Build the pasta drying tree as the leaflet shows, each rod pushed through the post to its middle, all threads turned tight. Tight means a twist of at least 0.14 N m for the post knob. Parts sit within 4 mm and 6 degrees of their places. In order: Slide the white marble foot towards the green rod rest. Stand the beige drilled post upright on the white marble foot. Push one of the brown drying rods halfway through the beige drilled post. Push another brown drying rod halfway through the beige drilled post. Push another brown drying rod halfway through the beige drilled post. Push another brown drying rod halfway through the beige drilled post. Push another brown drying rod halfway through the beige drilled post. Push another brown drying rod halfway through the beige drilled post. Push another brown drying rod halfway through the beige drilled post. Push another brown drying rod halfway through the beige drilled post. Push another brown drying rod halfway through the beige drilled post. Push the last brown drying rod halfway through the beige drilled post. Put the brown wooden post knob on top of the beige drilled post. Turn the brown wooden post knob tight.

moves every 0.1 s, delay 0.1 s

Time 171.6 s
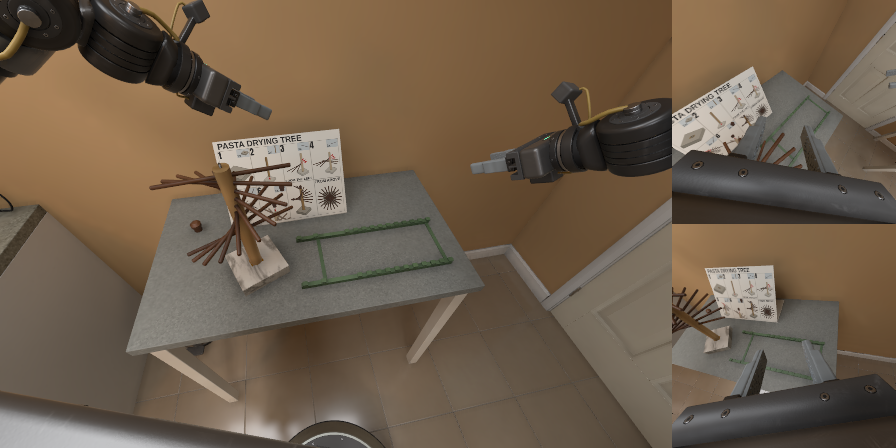C548 R572581364458563565584499555050e645548277 L463561379557564551567500426049e376542318 E508548

hold
hold
R500500500
hold
L500501500
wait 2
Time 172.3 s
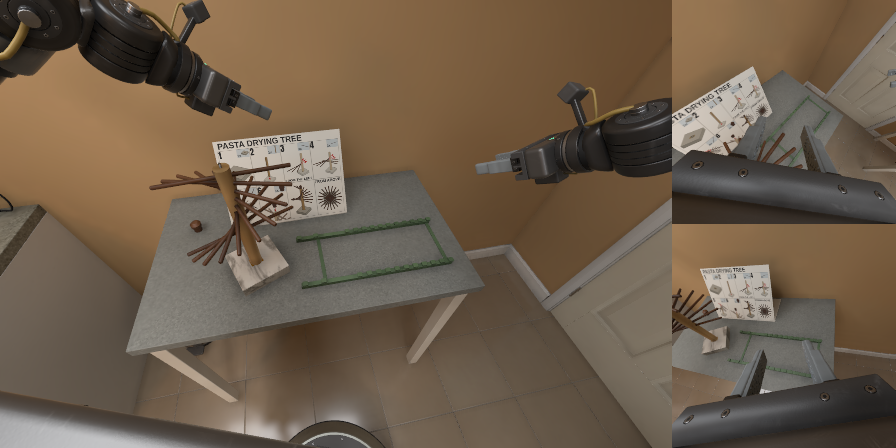C548 R575581364460564565585500552050e646548276 L463561379557564551567500426049e376542318 E508548

hold
B502500504
B507500515
L499500500 B514500531
R497501504 L496502503500499500500 B522501543
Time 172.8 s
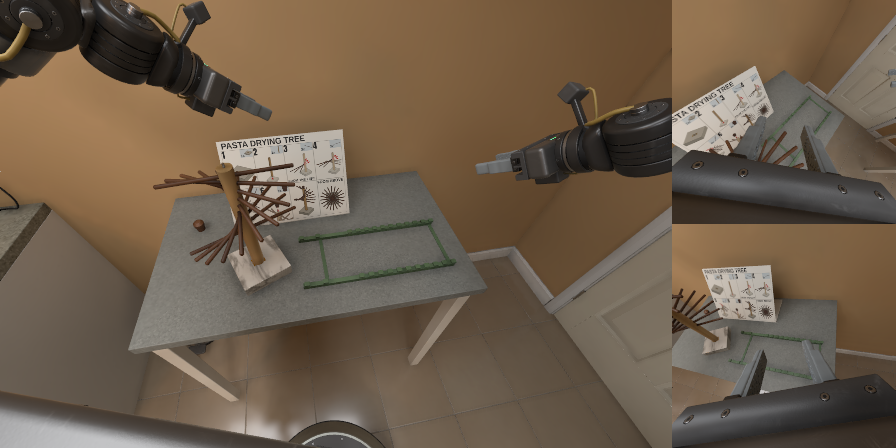C548 R575581364460564565585500552050e645548277 L463561379556564552567500426049e375542319 E508548

B528501552
R496502505 L496503505 B530501556
B532501561
B530501561
B527501555
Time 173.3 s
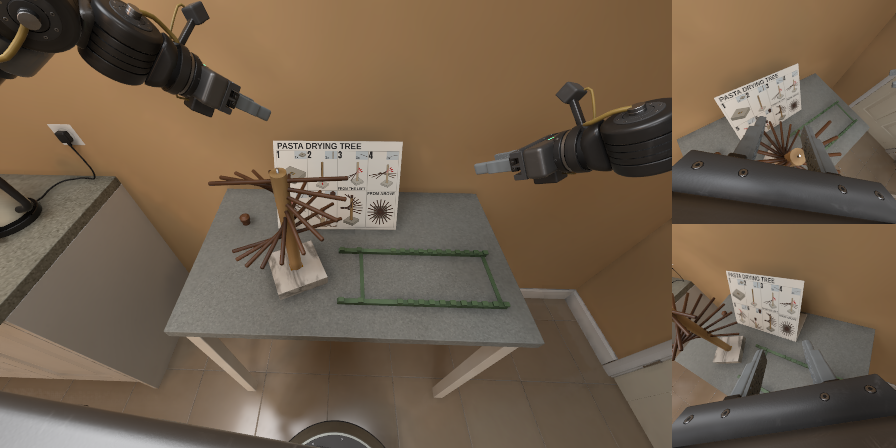C548 R574582364460564565585500553050e645548275 L463562379556565552568500427049e376542317 E508548

B523500547
B516500533
L502499499 B508500518
B507500503
R504498495 L504497495 B516499487
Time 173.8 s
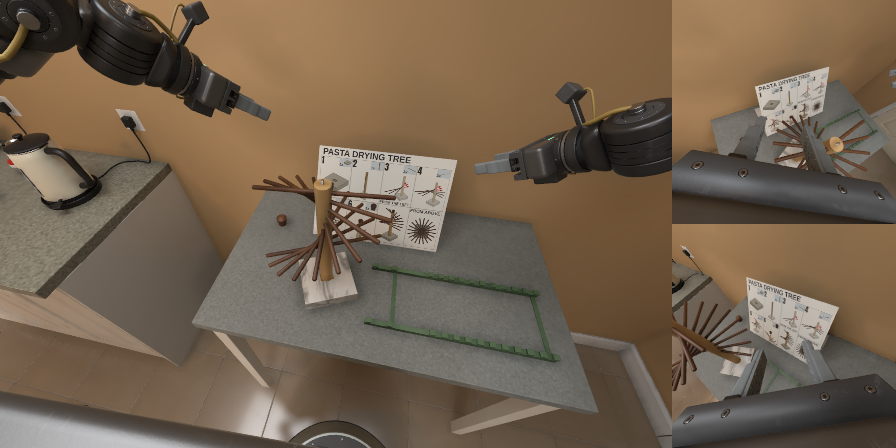C548 R575582363460565565585500553050e646548275 L463562379556564552568500427049e377542316 E508548

L503499498 B530499471
R503503505 L504503506 B541498458
R503506510 B546497452
L503504508499501500500 B546497452
B536498463
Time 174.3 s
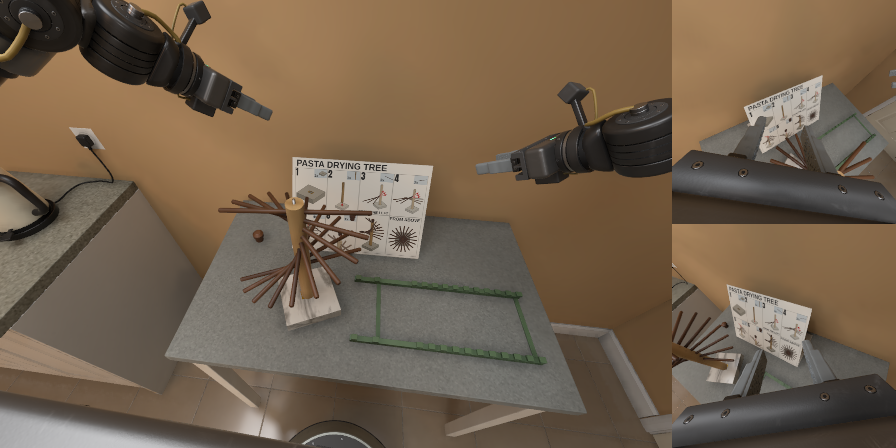C548 R575581363460564565585500552050e647548275 L464561379556564552568500427049e377542318 E508548

B521499478
R497494489
R493493486 L493494485
hold
hold
